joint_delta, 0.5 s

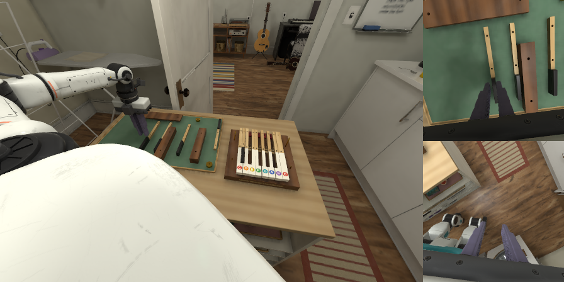R joints 88 70 -58 130 -70 113 -116, 310 -290 1075, 0 1 -100, -1 -100 -1, 40. L joints 91 107 -101 87 -90 81 20, 250 661 886, 0 0 -100, 64 -77 0, 15. Torso joints 375. Base. Head 48 44. Camera 125 61 1348, 48 53 -70, 75 -67 0

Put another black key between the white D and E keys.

R500500500500500500500500 L495497490499501484502500 B500500500
